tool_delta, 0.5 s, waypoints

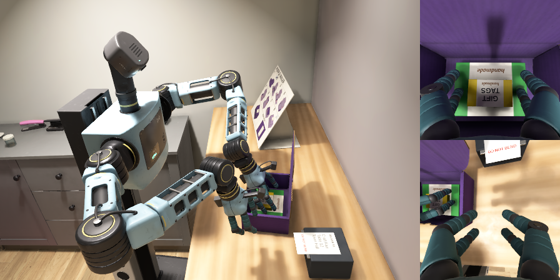R 49 667 653, 33 94 10, -16 17 -97, 40, tips 19 -28 131, 19 28 131, -19 28 131, -19 -28 131. L 143 741 836, 49 87 -12, -24 0 -97, 101, tips 18 59 131, 19 -59 131, -19 -57 131, -19 57 131. Base. Camera 1643, -5 51 86, 100 9 0

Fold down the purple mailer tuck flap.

R504498487500500500501t500500500i500501499m500501500r500500500 L507499488500500500499t500500500i500500500m500500500r500500500 B500500500
